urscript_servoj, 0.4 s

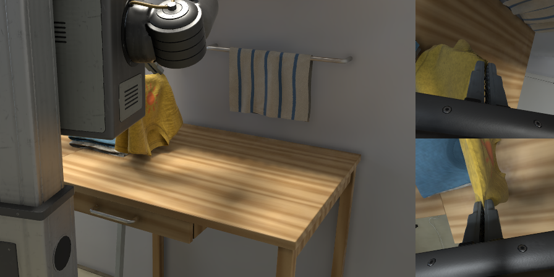R joints 122 2 -104 123 -69 5 44, 430 -24 243, 28 3 -96, -23 -97 -10, 3. L joints 98 18 -96 98 -44 -6 -14, 591 -51 240, 31 -61 -73, -18 -79 58, 4. Torso joints 689. Base. Camera -860 -533 524, 93 21 -31, 23 -97 3
servoj([2.1219, 0.0391, -1.8132, 2.1511, -1.2075, 0.0817, 0.7746]) # right
rq_move(248) # right
servoj([1.7168, 0.3114, -1.6796, 1.7066, -0.7698, -0.1020, -0.2461]) # left
rq_move(246) # left
set_torso([0.689])
set_base([0.000, 0.000, 0.0000])

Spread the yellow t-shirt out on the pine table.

servoj([2.1400, 0.0109, -1.7718, 2.2456, -1.2202, 0.1031, 0.9659]) # right
rq_move(254) # right
servoj([1.7150, 0.2995, -1.6600, 1.7551, -0.7831, -0.0456, -0.2535]) # left
rq_move(253) # left
set_base([0.000, 0.000, 0.0004])
